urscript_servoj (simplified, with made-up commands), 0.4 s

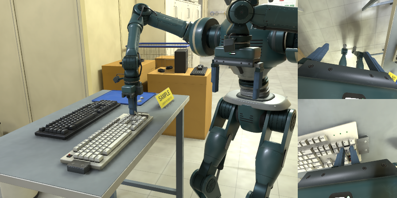R joints -55 134 23 106 -72 48 105, 430 -323 49, 0 0 -100, -92 -39 0, 17. L joints 101 38 -88 92 -81 98 -125, 489 170 228, 0 0 -100, 0 -100 0, 110. Torso joints 388. Base. Camera 1171 509 419, -68 -68 -28, -70 72 -3
right: servoj([-0.9566, 2.3327, 0.4042, 1.8424, -1.2576, 0.8312, 1.8325])
right: rq_move(215)
left: servoj([1.7603, 0.6563, -1.5440, 1.6045, -1.4149, 1.7070, -2.1790])
left: rq_move(0)
set_torso([0.388])
set_base([0.000, 0.000, 0.0000])

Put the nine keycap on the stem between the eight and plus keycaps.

right: servoj([-0.9691, 2.3377, 0.4029, 1.8401, -1.2629, 0.8187, 1.8377])
right: rq_move(223)
set_base([0.000, 0.000, 0.0002])
